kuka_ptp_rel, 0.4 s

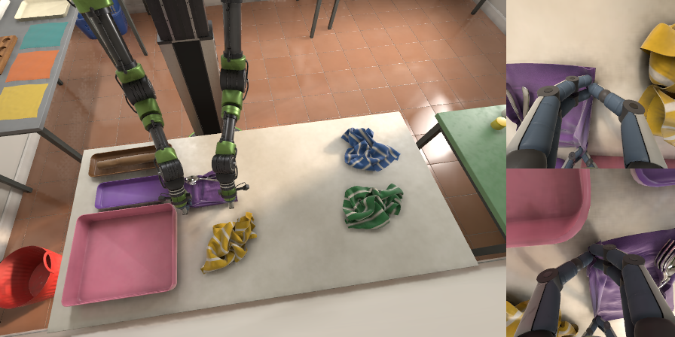R joints -17 16 63 -16 -41 -155, 599 -87 26, 0 0 -100, -100 0 0, 0, tips 0 -5 143, 12 7 145, -12 7 146. L joints -14 15 64 -14 -41 -158, 600 111 27, 0 0 -100, 100 1 0, 0, tips 0 6 143, 12 -7 146, -12 -6 145. Torso joints 765. Base. Camera 960 175 1057, -44 5 -90, 14 99 -1

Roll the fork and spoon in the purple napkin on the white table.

R: GRIP(17.8)
R: SET_thumb({thumb_x 0.0, thumb_y -8.8, thumb_z 1.7})
R: SET_index({index_x 0.0, index_y 7.1, index_z 1.7})
R: SET_middle({middle_x 0.0, middle_y 8.8, middle_z 1.1})
L: PTP_REL {A1 -0.19, A2 -0.16, A3 0.26, A4 -0.72, A5 -0.21, A6 0.36}
L: GRIP(17.8)
L: SET_thumb({thumb_x 0.0, thumb_y 10.3, thumb_z 1.7})
L: SET_index({index_x 0.0, index_y -8.5, index_z 1.1})
L: SET_middle({middle_x 0.0, middle_y -7.8, middle_z 1.1})
